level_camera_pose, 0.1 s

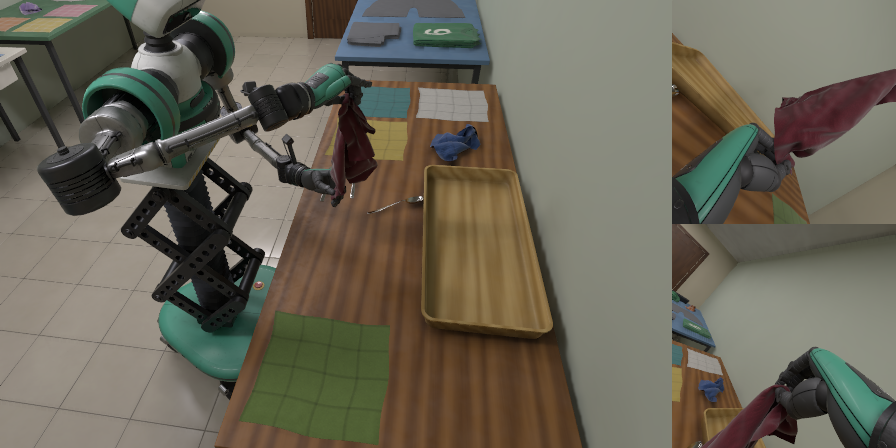R 9 433 894, 51 70 50, 50 -71 49, 0, tips 17 46 121, 21 57 126, 4 50 124, -12 49 122, -27 87 110. L -35 704 918, 17 -10 -98, -98 3 -18, 0, tips 17 -51 120, 16 -61 127, 4 -51 124, -13 -49 122, -27 -51 110. Base. Camera 1680, -2 66 75, 100 3 0
R502608473551570550550429549000t500500500i500500500m500500500r500500500l500500500 L491676480517490402402503482000t500500500i500500500m500500500r500500500l500500500 B500500500

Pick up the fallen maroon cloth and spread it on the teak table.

R501611469552570549551429548000t502521489i498481492m500496497l500502500 L492672483519496402402510481000t502481489i503523490m500505497
